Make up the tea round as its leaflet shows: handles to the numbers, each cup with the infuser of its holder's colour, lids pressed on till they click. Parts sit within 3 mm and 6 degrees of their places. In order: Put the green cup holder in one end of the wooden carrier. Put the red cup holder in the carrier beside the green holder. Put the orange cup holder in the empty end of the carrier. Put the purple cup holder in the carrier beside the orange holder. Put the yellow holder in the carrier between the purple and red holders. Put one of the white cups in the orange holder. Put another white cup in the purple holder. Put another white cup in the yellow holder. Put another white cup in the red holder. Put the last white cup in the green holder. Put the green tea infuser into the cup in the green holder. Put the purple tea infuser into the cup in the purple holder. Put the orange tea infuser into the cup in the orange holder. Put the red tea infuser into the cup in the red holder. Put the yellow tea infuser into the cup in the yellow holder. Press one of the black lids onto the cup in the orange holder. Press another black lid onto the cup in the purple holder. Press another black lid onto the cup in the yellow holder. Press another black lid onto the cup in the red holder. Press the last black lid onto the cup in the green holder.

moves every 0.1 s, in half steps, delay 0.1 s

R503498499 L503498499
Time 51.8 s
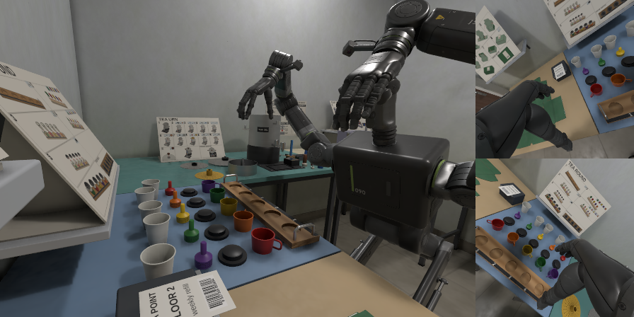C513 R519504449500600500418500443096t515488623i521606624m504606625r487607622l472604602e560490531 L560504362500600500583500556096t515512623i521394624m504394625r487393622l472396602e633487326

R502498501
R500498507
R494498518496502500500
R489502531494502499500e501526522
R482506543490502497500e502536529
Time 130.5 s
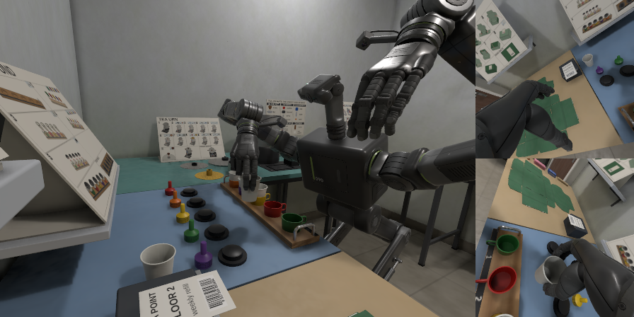C513 R518550402500600499498499400045t514514624i524574625m506574625r490541561l478540555e494502502 L557506341500600500583500556096t515512623i521394624m504394625r487393622l472396602e636507341

R574510536501482498500e499500509
R554514527501486498500e500500504
R529512514t500505500i500497500m500497500e497504501
hold
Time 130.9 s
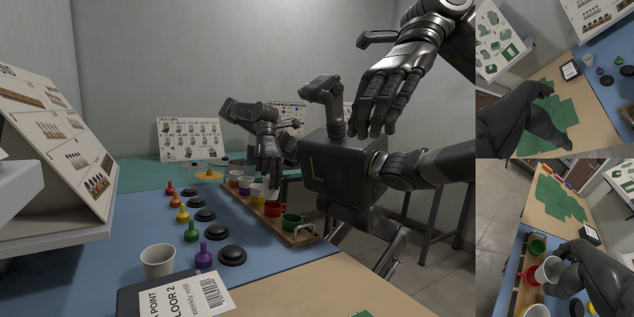C513 R529552408500600499508499400045t514514625i524574625m506574625r490541561l478540555e494501504 L557506342500600500583500556096t515512623i521394624m504394625r487393622l472396602e636507341

hold
hold
hold
R501508498
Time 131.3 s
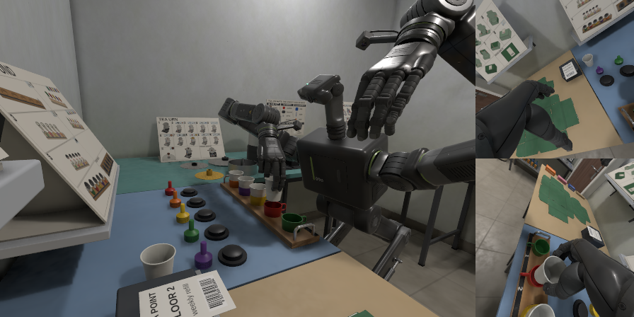C513 R529552408500600500508500400044t514515625i524574626m506573626r490541561l478540555e494501504 L557506341500600500583500556096t515512623i521394624m504394625r487393622l472396602e636507341

R499520495498500499500
R498540496
R500552500
R501550503
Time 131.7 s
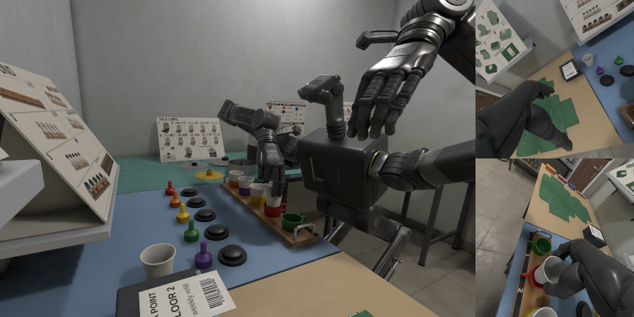C513 R529560407501600499508499400043t514515625i524573626m506573626r490541561l478540555e492505502 L557506341500600500583500556096t515512623i521394624m504394625r487393622l472396602e636507341

R502538504499500502500
R501522503e499504495
R501510503e500498500
hold
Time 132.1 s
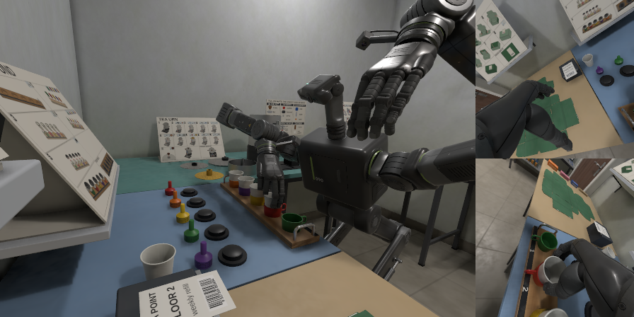C513 R529565407500600499508499400043t514515625i524573626m506573626r490541561l478540555e492506501 L557506342500600500583500556096t515512623i521394624m504394625r487393622l472396602e636507341

R501500503
hold
hold
Rt501503499i500499499
R501500503t500501500i500499500m500499500
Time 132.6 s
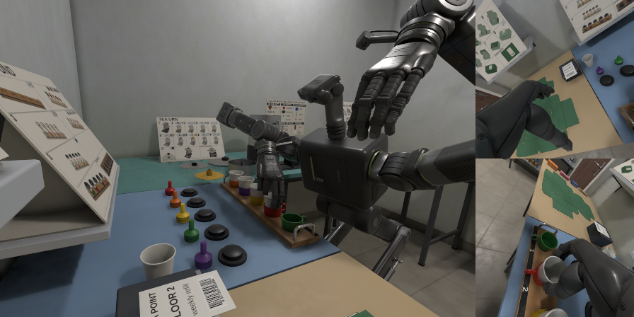C513 R529566407500600499508499400043t514515625i524573626m506573626r490541561l478540555e492506501 L557506341500600500583500556096t515512623i521394624m504394625r487393622l472396602e636507341

Rt500499500i500501500m500501500
Rt500499500i500502500m500502500
Rt500498500i500502500m500503500
Rt500497500i500503500m500503500
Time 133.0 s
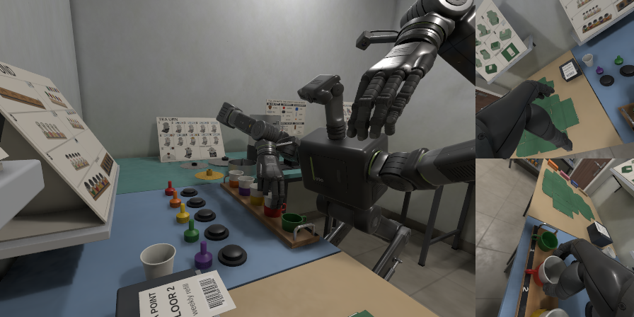C513 R529566407500600499508499400046t515513625i524575625m506575626r490541561l478540555e492506501 L557506341500600500583500556096t515512623i521394624m504394625r487393622l472396602e636507341

Rt500495500i500507500m500507500r500500501l500500501
R501496503t500490500i500512500m500513499r500500502l500499502
R501486503t500493500l501499503
R501470503t500497500r500500502l501499503
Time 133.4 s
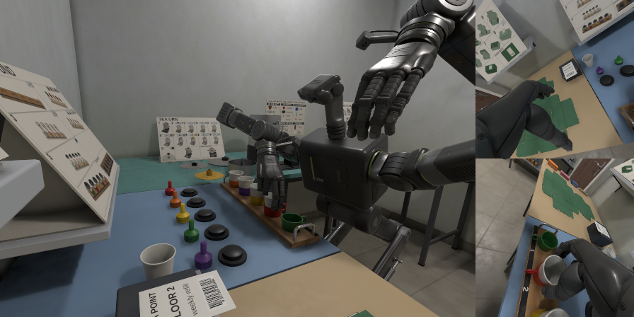C513 R529565407500600499508499400066t514505625i524586625m506586625r490541562l478540557e492506501 L557506341500600500583500556096t515512623i521394624m504394625r487393622l472396602e636508341

R499450502m500502500r500500502
R499434502r500500502
R492420498r500500502l500500501
R480416491502500501500e512478500
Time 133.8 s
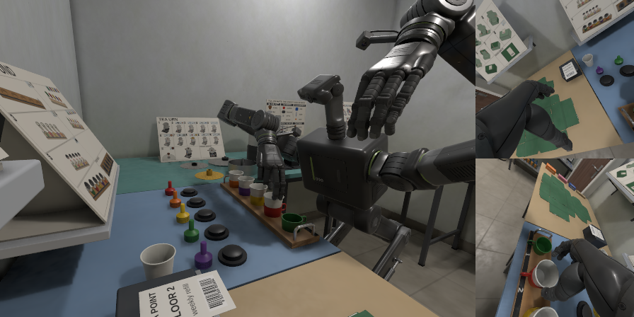C513 R529553406500600499508499400067t514505625i524588625m506588625r490541565l479539559e493503503 L557506342500600500583500556096t515512623i521394624m504394625r487393622l472396602e636507341

R456440481r500499501e503494490
R436472472r500499501e493514484
R433496472501500498500e491520481
R448500479
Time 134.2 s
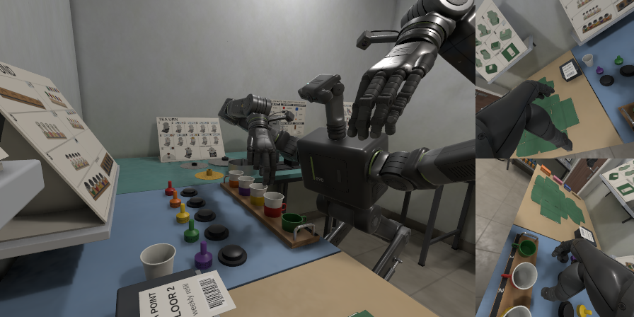C513 R518546401500600500509500400067t514506625i524588625m506588625r490540566l479539560e493503501 L557506341500600500583500556096t515512623i521394624m504394625r487393622l472396602e636508341

R472498488
R492496498
hold
hold
